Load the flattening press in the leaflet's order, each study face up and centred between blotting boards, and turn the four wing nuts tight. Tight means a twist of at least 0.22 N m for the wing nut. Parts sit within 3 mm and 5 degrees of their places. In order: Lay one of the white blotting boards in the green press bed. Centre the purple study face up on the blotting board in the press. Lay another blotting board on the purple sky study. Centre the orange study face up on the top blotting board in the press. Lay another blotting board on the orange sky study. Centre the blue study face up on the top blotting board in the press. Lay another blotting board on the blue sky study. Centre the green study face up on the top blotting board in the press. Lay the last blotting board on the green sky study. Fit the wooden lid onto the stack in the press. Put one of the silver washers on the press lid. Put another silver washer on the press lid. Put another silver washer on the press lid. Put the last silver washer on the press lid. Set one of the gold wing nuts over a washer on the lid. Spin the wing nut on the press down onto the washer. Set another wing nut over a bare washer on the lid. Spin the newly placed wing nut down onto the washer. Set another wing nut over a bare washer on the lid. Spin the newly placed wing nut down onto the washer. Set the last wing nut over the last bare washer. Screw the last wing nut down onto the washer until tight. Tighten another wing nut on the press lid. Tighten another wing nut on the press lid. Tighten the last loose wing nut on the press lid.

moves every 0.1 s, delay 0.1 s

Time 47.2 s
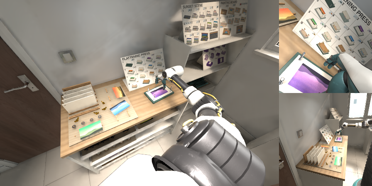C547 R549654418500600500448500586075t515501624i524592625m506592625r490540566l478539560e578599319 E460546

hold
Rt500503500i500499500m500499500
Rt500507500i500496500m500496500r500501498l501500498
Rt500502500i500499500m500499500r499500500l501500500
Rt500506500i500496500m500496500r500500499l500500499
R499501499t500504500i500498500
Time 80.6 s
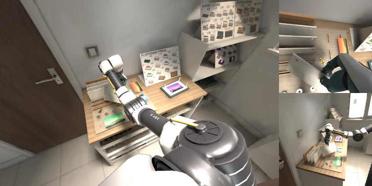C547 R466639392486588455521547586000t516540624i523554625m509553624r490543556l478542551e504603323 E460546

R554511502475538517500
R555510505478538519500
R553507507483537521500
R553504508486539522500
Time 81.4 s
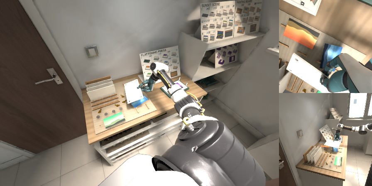C547 R507643400405529487529596506000t516540624i523554625m509553625r490543556l478542551e566603323 E460546

R544498521502541514500
R546499525503540511500
R547498528504537509500
R545497527504532508500
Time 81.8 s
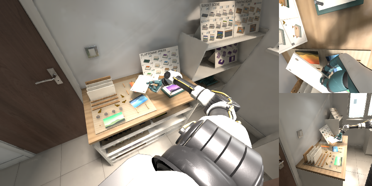C547 R522642409407512534511599497000t516540624i523554625m509553625r490543556l478542551e589591315 E460546

R535496521503523506500
R524495514503515503500i498487494m496486492
R512496507502508501500
hold
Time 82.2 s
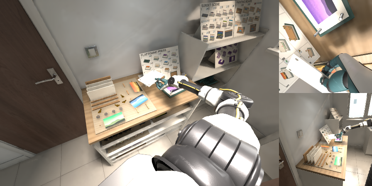C547 R539641420426501567501600499000t516540624i523554625m509553625r490543556l478542551e594585313 E460546

Ri496488495
hold
hold
hold
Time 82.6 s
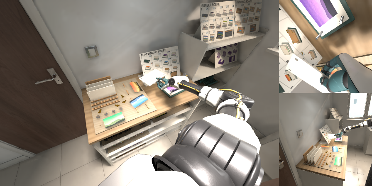C547 R542641421429500571500600500000t516541624i524554625m508553625r490543556l478542551e594585313 E460546

R498498499
R497499499
hold
hold
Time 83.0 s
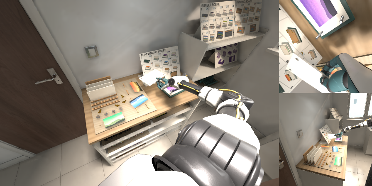C547 R541641422429500571500600500000t516541624i524554625m508553625r490543556l478542551e594586313 E460546

hold
B501498495
B505493482
B510486464
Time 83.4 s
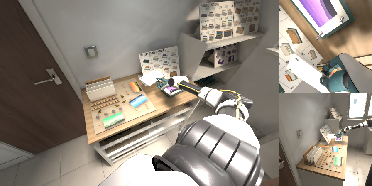C547 R541641422429500571500600500000t516541624i524554625m508553625r490543556l478542551e594586313 E460546

B513479448
B515475439
B515475439
B514478446
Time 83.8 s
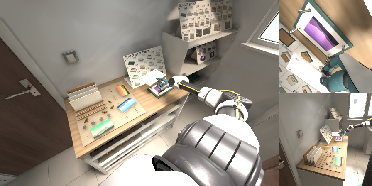C547 R542641422430500571500600500000t516541624i524554625m508553625r490543556l478542551e592587313 E460546

B510483459
B506491478
hold
hold
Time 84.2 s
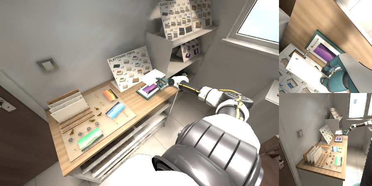C547 R540641421429500571500600500000t516541624i524554625m508553625r490543556l478542551e593586312 E460546

hold
Rt503528486m497485491
hold
Rm498487492
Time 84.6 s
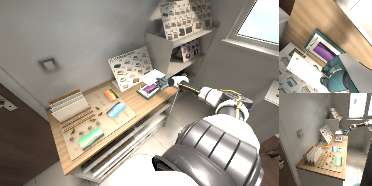C547 R541641422429500571500600500000t516541624i524554625m505553625r490543556l478542551e594586313 E460546

Rm502490495
Ri497486494m504493497
hold
Rm499487493
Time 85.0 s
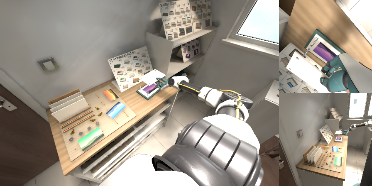C547 R541641422429500571500600500000t517541624i524554626m506554625r490543556l478542551e594586313 E460546

R499499499500501500500t502527487i496487495m498485492
R501503499501504501500
R502507499502506502500i496487494m503490495
R502512498t502528486i496486493m504493496
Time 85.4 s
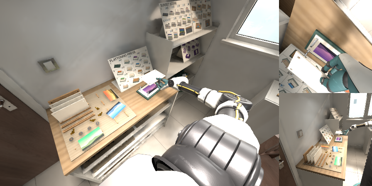C547 R542642422432499573499600501000t516541624i525555626m502552625r490543556l478542551e594587312 E460546

R500514499i496486494m502491495
R497515499499498499500m500487492
R493514498498495498500t501527487i495487494
R493513498499495499500
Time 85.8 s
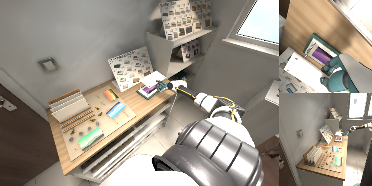C547 R542648422433498574499600501000t517541624i526554626m507554625r490543556l478542551e591594311 E460546

R495513498i496486494m495485492
R498510498
R499505498
R499501498
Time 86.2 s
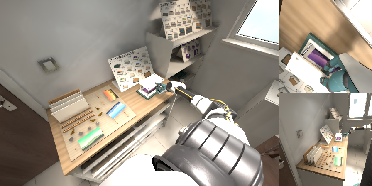C547 R540654421429499571500600500000t517541624i525554625m509553625r490543556l478542551e587599311 E460546

R499499499
hold
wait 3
R500497499
hold
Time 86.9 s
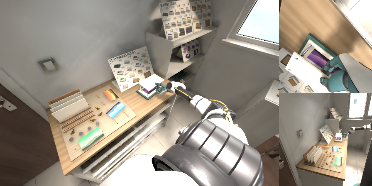C547 R541654421429500571500600500000t517541624i525554625m509553625r490543556l478542551e586600311 E460546

hold
hold
R497501498500499498500
R496504498500499496500
R495507498499499495500
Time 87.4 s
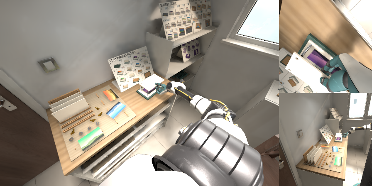C547 R541655421429500571501600500000t517541624i525554625m509553625r490543556l478542551e586600311 E460546

R496509498
R497510498500500498500
R498509499
R499507499
